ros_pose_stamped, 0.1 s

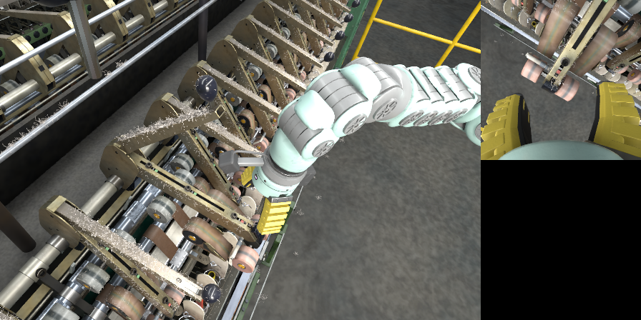R 723 -88 1426, 18 -5 -98, -8 -100 3, 65. Camera 906 152 1879, -31 -57 -76, -93 35 12
pose: {position: {x: 0.7234, y: -0.0876, z: 1.4264}, orientation: {x: 0.995, y: -0.036, z: 0.092, w: 0.021}}
gripper: {position: 0.0654}

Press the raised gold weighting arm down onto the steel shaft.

pose: {position: {x: 0.7363, y: -0.0939, z: 1.4191}, orientation: {x: 0.986, y: -0.094, z: 0.118, w: 0.068}}
gripper: {position: 0.0520}
